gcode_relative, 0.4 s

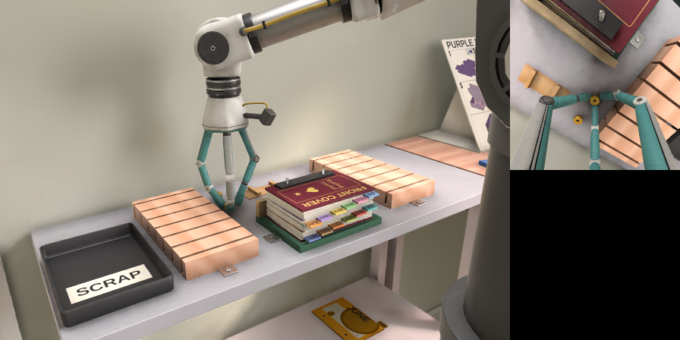R 590 -86 795, 0 0 -100, -10 99 0, 21, tips 0 -17 199, 16 9 200, -14 8 200. Base. Camera -93 255 1144, 81 -47 -35, -51 -86 -2

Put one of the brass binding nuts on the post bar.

G91 G1 X0.7 Y0.1 Z-0.3 A0.0 B0.0 C0.0 S1.6
M100 (thumb) 0.0 5.7 -1.1
M100 (index) -6.3 -3.5 -1.2
M100 (middle) 6.3 -3.2 -1.6
